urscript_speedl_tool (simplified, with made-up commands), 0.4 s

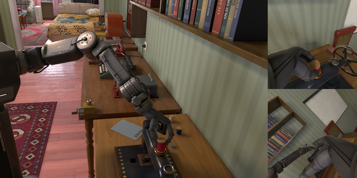R -401 256 533, 67 4 74, 74 4 -67, 81, tips 13 -10 103, 18 89 104, 3 90 105, -11 90 102, -24 88 86. L 113 467 566, 4 81 -58, -100 0 -6, 20, tips 13 -22 104, 20 -55 105, 5 -54 105, -9 -36 47, -18 -35 43. Camera 741, 2 44 90, 100 -5 0

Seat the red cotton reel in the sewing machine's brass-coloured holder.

right: speedl(in_tool([0.000, 0.000, 0.000, 0.00, 0.00, 0.00]), a=5)
right: rq_move(0)
right: set_thumb([0.000, 0.000, 0.000])
right: set_index([0.000, 0.000, 0.000])
right: set_middle([0.000, 0.000, 0.000])
right: set_ring([0.000, 0.000, 0.000])
right: set_little([0.000, 0.000, 0.000])
left: speedl(in_tool([-0.004, 0.000, 0.002, 0.00, 0.00, 0.00]), a=5)
left: rq_move(238)
left: set_thumb([0.000, 0.000, 0.000])
left: set_index([0.000, 0.000, 0.000])
left: set_middle([0.000, 0.000, 0.000])
left: set_ring([0.000, 0.000, 0.000])
left: set_little([0.000, 0.000, 0.000])
